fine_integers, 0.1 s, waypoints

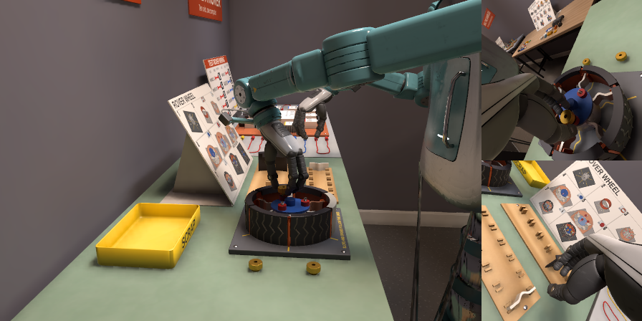R 381 -374 108, 0 0 -100, 94 34 0, 24, tips 15 27 124, 24 66 125, 6 66 125. L 449 23 82, 0 0 -100, 78 -63 0, 29, tips 15 -25 125, 24 -68 125, 6 -69 126. Base. Camera 421 888 387, 13 -95 -27, -99 -13 -2
38106,-37425,10840,-18063,-25682,27,2397,1451,2717,12393,2360,6594,12497,613,6634,12492,44927,2349,8205,-28332,-13504,12,2869,1515,-2480,12452,2417,-6839,12547,629,-6859,12561,0,0,0

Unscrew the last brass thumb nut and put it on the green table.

38136,-37371,10809,-18062,-25682,27,2404,1460,2703,12396,2360,6616,12503,608,6619,12475,44976,2397,8151,-28327,-13523,-8,2494,1515,-2828,12452,2417,-6541,12547,629,-6510,12561,25,-19,-4
